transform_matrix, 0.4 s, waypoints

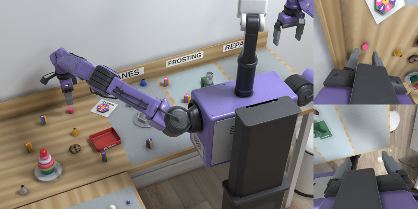R 334 -349 307, 0 0 -100, 0 -100 0, 94. L 554 556 80, -1 -1 -100, -100 1 1, 42. Base. Camera -1050 679 1377, 72 -24 -65, -33 -94 -2
right matrix: 1.000 0.000 0.001 0.334 0.000 -1.000 0.001 -0.349 0.001 -0.001 -1.000 0.307; gripper: 0.094
left matrix: -0.013 -1.000 -0.007 0.554 -1.000 0.013 -0.006 0.556 0.006 0.007 -1.000 0.080; gripper: 0.042
base: 0.000 0.000 0.000

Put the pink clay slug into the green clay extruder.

right matrix: 1.000 0.000 0.000 0.334 0.000 -1.000 0.001 -0.349 0.000 -0.001 -1.000 0.307
left matrix: -0.013 -1.000 -0.001 0.556 -1.000 0.013 -0.001 0.558 0.001 0.001 -1.000 0.024
